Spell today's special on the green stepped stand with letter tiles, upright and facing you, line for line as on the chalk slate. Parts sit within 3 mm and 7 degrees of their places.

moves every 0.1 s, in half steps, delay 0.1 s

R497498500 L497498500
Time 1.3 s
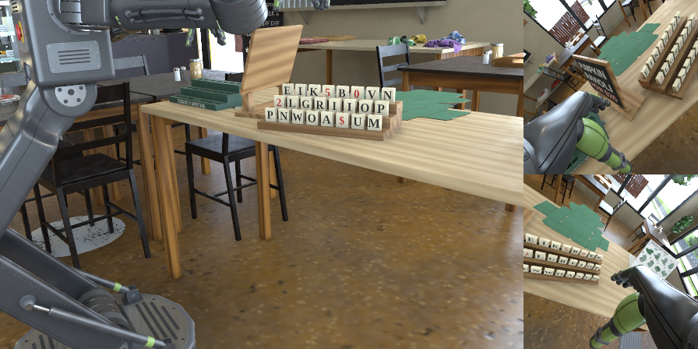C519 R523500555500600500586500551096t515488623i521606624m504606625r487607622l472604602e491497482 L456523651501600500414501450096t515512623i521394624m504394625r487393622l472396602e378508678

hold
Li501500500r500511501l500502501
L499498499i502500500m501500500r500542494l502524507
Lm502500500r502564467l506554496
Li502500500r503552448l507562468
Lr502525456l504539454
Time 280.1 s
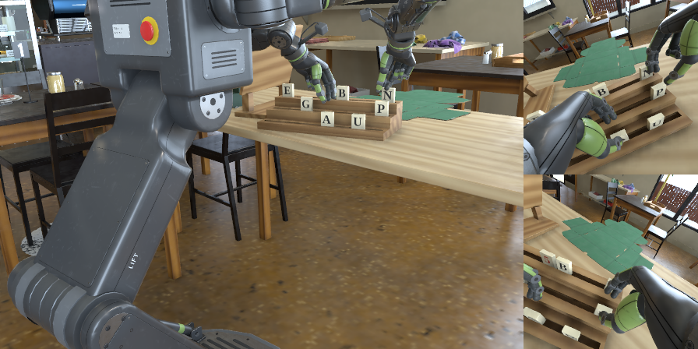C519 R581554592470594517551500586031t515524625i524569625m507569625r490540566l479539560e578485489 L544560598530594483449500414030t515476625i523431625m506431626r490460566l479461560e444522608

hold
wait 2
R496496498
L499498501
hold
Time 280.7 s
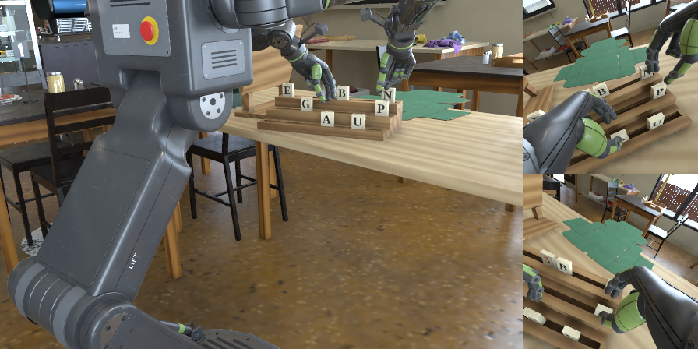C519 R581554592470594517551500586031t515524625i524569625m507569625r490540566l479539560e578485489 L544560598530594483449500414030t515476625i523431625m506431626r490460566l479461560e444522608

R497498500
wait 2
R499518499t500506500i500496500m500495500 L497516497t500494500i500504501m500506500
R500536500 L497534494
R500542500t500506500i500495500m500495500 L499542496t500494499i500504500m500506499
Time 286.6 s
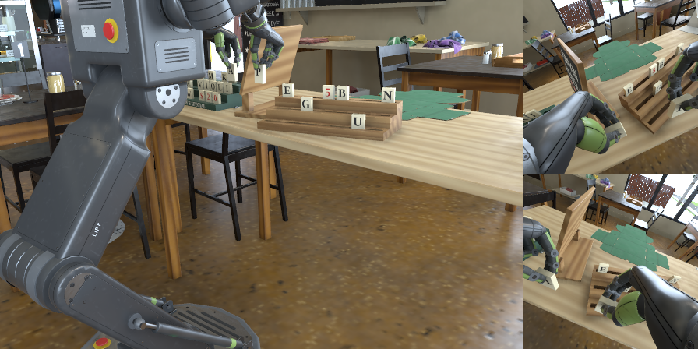C519 R496538613477594526575500566007t515536625i524558625m507558626r490543556l478541551e543465533 L474539640523594474424501435007t515465624i523444625m506443625r490457556l478458551e373510648

B514562500
B515564500
B515564500
L500498500 B514564500
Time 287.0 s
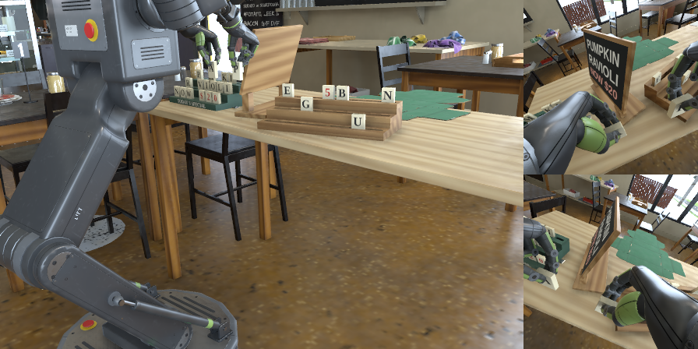C519 R478538635477594526575500566007t515536625i524558625m507558626r490543556l478541551e526465555 L457539663523594474424501435007t515465624i523444625m506443625r490457556l478458551e356510671

Lt501482494 B514563500
B514562500
B514560500
B513558499
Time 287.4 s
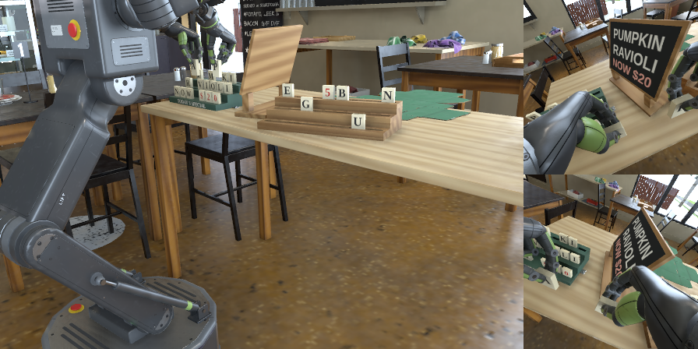C519 R461538658477594526575500566007t515536625i524558625m507558626r490543556l478541551e508465578 L440539686523594474424501435007t515465624i523444625m506443625r490457556l478458551e339510694

B512554499
B511551500
B511548500
B510543500
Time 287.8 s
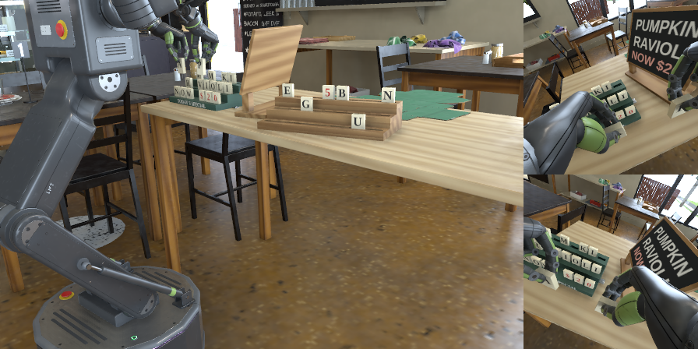C519 R446539677477594526575500566007t515536625i524558625m507558626r490543556l478541551e493465597 L425539705523594474424501435007t515465624i523444625m506443625r490457556l478458551e324510714

B509538500
B507533500
B506528500
B505522500
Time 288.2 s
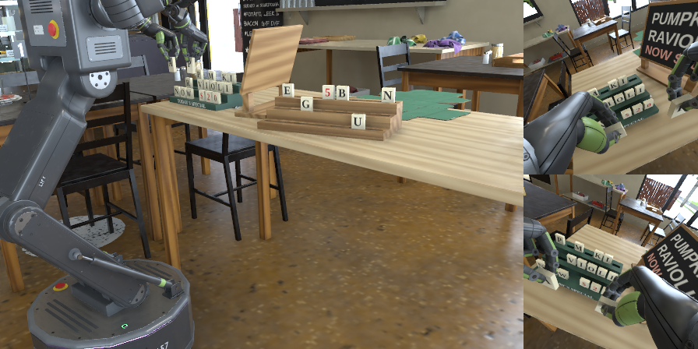C519 R436539691477594526576500566007t515536625i524558625m507558626r490543556l478541551e483465611 L415539718523594474424500435007t515465624i523444625m506443625r490457556l478458551e313510728

B504516500
B502509500
hold
hold
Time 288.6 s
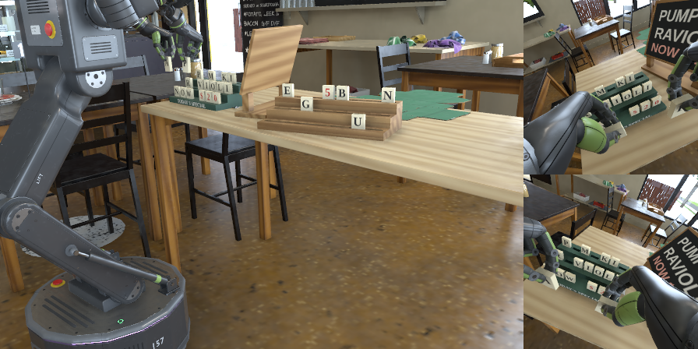C519 R433539696478594526575500566007t515536625i524558625m507558626r490543556l478541551e478465617 L411539723523594474424501435007t515465624i523444625m506443625r490457556l478458551e309510734

hold
hold
hold
R506484519 L507498516
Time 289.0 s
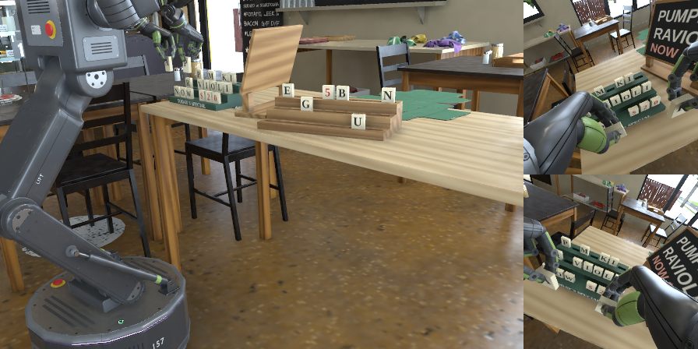C519 R433538695477594526576500566007t515536625i524558625m507558626r490543556l478541551e478465618 L412538723523594474424501435007t515465624i523444625m506443625r490457556l478458551e309510734

R517472542 L519498532
R529472569501498499500 L530498546501500501500
R535482588 L533500556501498501500
R539490595503498500500 L535502561500498503500
